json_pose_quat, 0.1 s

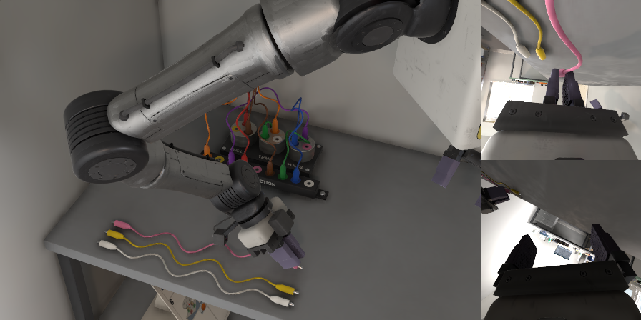R 126 -67 983, -36 61 -71, -31 -79 -53, 94. L 144 252 892, -47 -49 -74, 72 -70 1, 11. Base. Camera -582 568 1827, 71 -22 -66, -29 -96 0
{"right": {"position": [0.126, -0.067, 0.983], "rotation": [0.309, -0.919, 0.094, 0.226], "gripper": 0.094}, "left": {"position": [0.144, 0.252, 0.892], "rotation": [0.143, 0.860, 0.361, -0.332], "gripper": 0.011}, "base": [0.000, 0.000, 0.000]}

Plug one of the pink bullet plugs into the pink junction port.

{"left": {"position": [0.169, 0.247, 0.918], "rotation": [0.091, 0.910, 0.296, -0.274], "gripper": 0.000}}
